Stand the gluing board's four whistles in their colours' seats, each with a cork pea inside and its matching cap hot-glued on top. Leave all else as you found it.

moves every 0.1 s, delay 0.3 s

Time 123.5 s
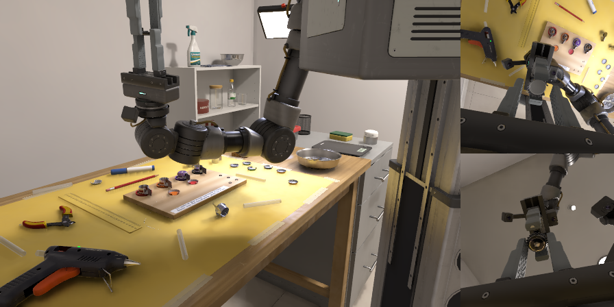C516 R462487415503401486589509455031e526552463 L462489415497599513547490588042e478411345

R517543506551502512500 L501486500
R517552512555502514500 L501491499
R516561519557502515500
R515568528558501515500
R513572538558501515500 L500500499
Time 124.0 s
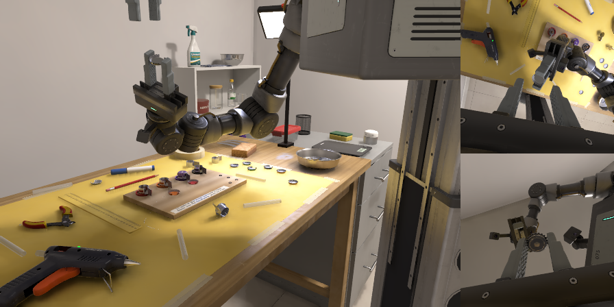C516 R467501415514422439585541466031e517539502 L462483414497599513547490588042e480407344

R511573550558500515500
R509572561558499515500
R507570571558498515500
R505565580558497514500
R504557588558496513500
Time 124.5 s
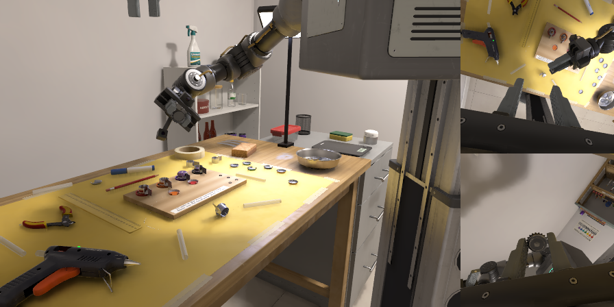C516 R473534430521509403568570521031e508500537 L462482414497599513547490588042e481407344

R502549596559496513500
R500541592555496512500
R499537577545497510500e487500493
R498533553531498507500
R499526527516499504500
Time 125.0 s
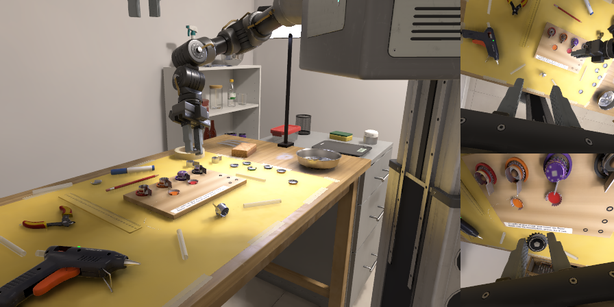C516 R475565471510589455551534579031e508483543 L462482414497599513547490588042e481407344

R500519509
hold
R500503499
hold
hold
